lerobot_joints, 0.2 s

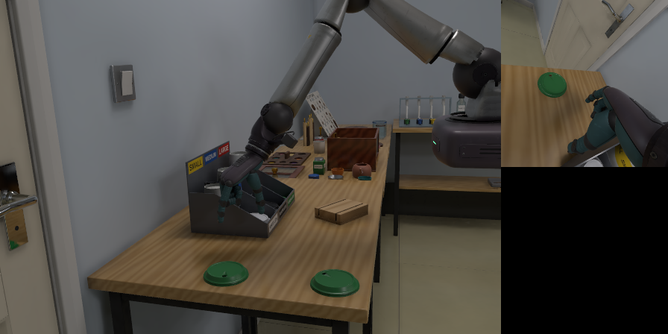R joints -2 55 22 95 -123 -3 89, 575 239 91, 0 0 -100, 71 71 -1, 61, tips 15 -5 124, 15 99 125, 6 43 74, -10 41 66, -22 40 59. Torso joints 762. Base. Camera 229 1168 427, 31 -92 -22, -95 -31 -5
{"j1.pos": -2.1, "j2.pos": 54.6, "j3.pos": 22.0, "j4.pos": 94.7, "j5.pos": -123.5, "j6.pos": -2.5, "j7.pos": 89.4, "grip.pos": 64, "thumb_x.pos": 15.4, "thumb_y.pos": -5.3, "thumb_z.pos": 124.2, "index_x.pos": 15.0, "index_y.pos": 98.5, "index_z.pos": 125.2, "middle_x.pos": 6.2, "middle_y.pos": 43.3, "middle_z.pos": 74.1, "ring_x.pos": -10.1, "ring_y.pos": 40.6, "ring_z.pos": 66.5, "little_x.pos": -21.8, "little_y.pos": 39.6, "little_z.pos": 59.1, "t1.pos": 762.1, "forward.pos": 0.0, "left.pos": 0.0, "turn_left.pos": 0.0}

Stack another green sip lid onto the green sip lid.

{"j1.pos": -10.7, "j2.pos": 59.5, "j3.pos": 21.4, "j4.pos": 89.3, "j5.pos": -119.5, "j6.pos": 1.7, "j7.pos": 90.4, "grip.pos": 64, "thumb_x.pos": 15.6, "thumb_y.pos": -5.2, "thumb_z.pos": 124.3, "index_x.pos": 15.1, "index_y.pos": 98.4, "index_z.pos": 125.3, "middle_x.pos": 6.2, "middle_y.pos": 43.1, "middle_z.pos": 73.3, "ring_x.pos": -10.2, "ring_y.pos": 40.2, "ring_z.pos": 66.0, "little_x.pos": -21.5, "little_y.pos": 39.5, "little_z.pos": 59.1, "t1.pos": 762.1, "forward.pos": -0.1, "left.pos": 0.0, "turn_left.pos": 0.0}
